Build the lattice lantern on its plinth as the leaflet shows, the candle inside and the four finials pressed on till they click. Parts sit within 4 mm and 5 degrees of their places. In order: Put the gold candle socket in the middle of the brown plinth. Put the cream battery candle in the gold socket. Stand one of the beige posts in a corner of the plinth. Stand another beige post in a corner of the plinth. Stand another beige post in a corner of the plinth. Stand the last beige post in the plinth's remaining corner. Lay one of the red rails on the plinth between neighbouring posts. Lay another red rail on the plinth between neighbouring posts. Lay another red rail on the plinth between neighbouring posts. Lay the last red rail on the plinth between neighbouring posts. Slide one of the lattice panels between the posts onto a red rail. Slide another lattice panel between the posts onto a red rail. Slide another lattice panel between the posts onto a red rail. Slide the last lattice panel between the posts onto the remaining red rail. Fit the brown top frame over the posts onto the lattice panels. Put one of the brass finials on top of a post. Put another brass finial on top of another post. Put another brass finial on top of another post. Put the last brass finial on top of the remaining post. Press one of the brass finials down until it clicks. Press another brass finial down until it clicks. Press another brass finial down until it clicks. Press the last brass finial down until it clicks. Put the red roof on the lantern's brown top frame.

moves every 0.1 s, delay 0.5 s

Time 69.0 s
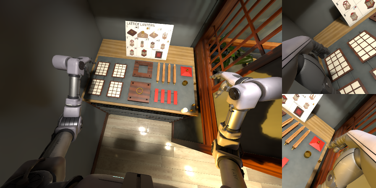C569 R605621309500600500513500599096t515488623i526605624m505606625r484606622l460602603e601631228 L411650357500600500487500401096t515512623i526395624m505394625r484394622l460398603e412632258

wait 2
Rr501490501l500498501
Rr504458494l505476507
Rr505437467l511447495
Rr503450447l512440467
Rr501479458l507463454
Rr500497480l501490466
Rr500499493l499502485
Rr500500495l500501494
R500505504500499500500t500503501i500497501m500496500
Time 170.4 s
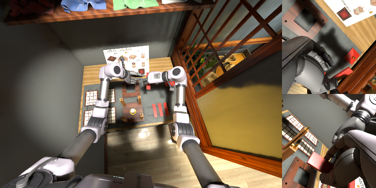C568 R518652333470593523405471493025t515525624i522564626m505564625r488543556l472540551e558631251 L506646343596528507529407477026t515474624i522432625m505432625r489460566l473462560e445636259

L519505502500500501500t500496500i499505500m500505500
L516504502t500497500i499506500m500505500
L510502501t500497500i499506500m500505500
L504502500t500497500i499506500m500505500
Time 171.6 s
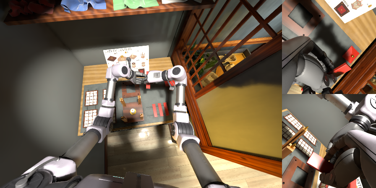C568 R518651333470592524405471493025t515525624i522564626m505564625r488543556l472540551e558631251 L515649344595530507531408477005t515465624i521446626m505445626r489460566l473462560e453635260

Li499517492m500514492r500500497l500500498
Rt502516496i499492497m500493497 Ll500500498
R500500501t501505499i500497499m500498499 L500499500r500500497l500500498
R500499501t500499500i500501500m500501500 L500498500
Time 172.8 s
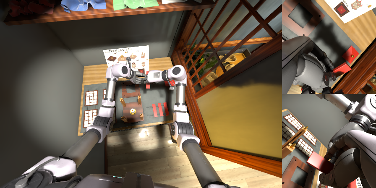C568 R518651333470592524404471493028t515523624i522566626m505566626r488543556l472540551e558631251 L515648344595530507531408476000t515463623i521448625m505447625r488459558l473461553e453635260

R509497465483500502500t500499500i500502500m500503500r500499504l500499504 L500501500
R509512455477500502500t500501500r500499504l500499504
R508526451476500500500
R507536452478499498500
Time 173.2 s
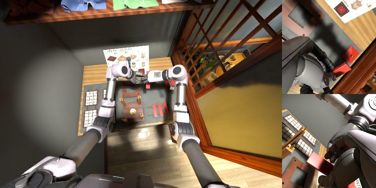C568 R518649333470592524405471493041t515517624i523574626m505574626r488542559l472539553e558631251 L515648344595530507531408476000t515463623i521448625m505447625r488458556l472461551e453635260

R506543453481498497500
R506544456486496496500 L500501500
R507545455489495496500
R507546455491494497500 L500500500
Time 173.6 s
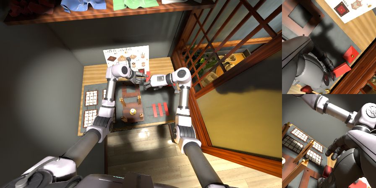C568 R522648317467595502405467500051t515514624i523580626m505580625r489541565l473538558e561635246 L515649344595530507531408477000t515463623i521448625m505447625r488458556l472461551e453635260

R506545455492493497500
R505544455493493497500
R504543454494494497500
R502542453495494496500
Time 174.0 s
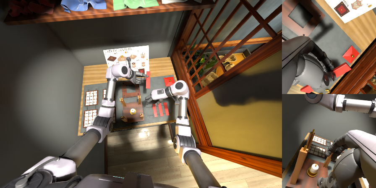C568 R525666296472593475404472506050t515514624i523579626m505580625r489541566l473538560e562641233 L515649344595530507531408477000t515463623i521448625m505447625r488458556l472461551e453635260

R501541453495493495500
R500541453496493494500
R499539453497493494500
R499534457497493494500
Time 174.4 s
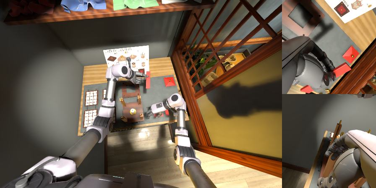C568 R528686275479590461403477499050t515514624i523579626m505580625r489541566l473538560e562646219 L515649344595530507531408477000t515463623i521448625m505447625r488458556l472461551e453635260

R500526468498494496500
R500516480499496498500
R500508490500498498500
R500502496 Lt504472487m500513493r500499500l500499500
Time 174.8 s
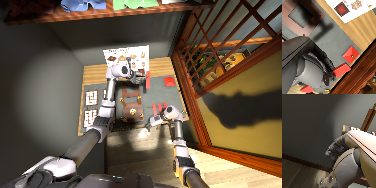C568 R529705253490588453402484491050t515514624i523579626m505580625r489541566l473538560e560648206 L515649344595530507531408477000t515463623i521448625m505447625r488458556l472461551e453635260

hold
hold
hold
hold
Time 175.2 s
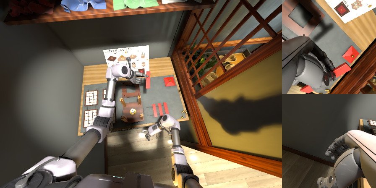C568 R529716238500586450402490483050t515514624i523579626m505580625r489541566l473538560e557648199 L515649344595530507531408477000t515463623i521448625m505447625r488458556l472461551e453635260

R500500501
R500499501
hold
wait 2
B501499497
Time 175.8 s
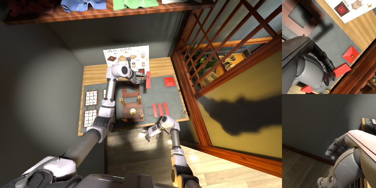C568 R529717237501586450402491482050t515514624i523579626m505580625r489541566l473538560e557648198 L515649344595530507531408477000t515463623i521448625m505447625r488457556l472460551e453635260

B501498487
B502496472
B504493457
B505491446
B506489438
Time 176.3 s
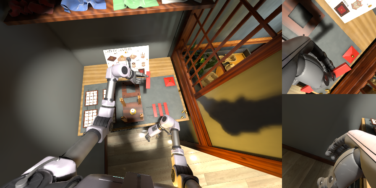C568 R529717237501586450402491482050t515514624i523579626m505580625r489541566l473538560e557648198 L515649344595530507531408477000t515463623i521448625m505447625r488457556l472460551e453635260

B506488432
B506488430
B506489429
B505489434
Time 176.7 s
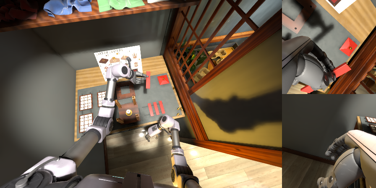C569 R524723238500586450402491485050t515514624i523579626m505580625r489541566l473538560e551655198 L512655344595530505530408476000t515463623i521448625m505447625r488457556l472460551e447642260

B505490439
B504492451
B503494462
B502496476
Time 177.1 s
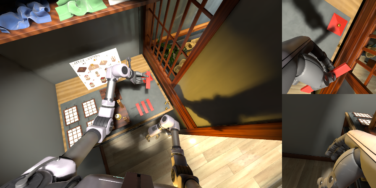C569 R529719236499586450402491485050t515514624i523579626m505580625r489541566l473538560e555651197 L518651343595530504530408476000t515463623i521448625m505447625r488457556l472460551e451638259

hold
hold
hold
hold
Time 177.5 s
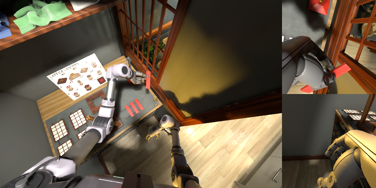C569 R522719238501586450402491482050t515514624i523579626m505580625r489541566l473538560e550650198 L507651344595530508531408477000t515463623i521448625m505447625r488457556l472460551e446637260

hold
L491501495495497498500
L480503489489493496500
L466505481481488495500
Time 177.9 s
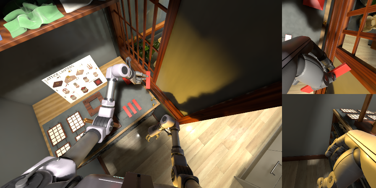C569 R527724235500586450402491483050t515514624i523579626m505580625r489541566l473538560e555656195 L514656341595530506530408476000t515463623i521448625m505447625r488457556l472460551e452642258

L454505474474484494500
L446505469470481494500
L442505465468479497500
L442504464468479500500
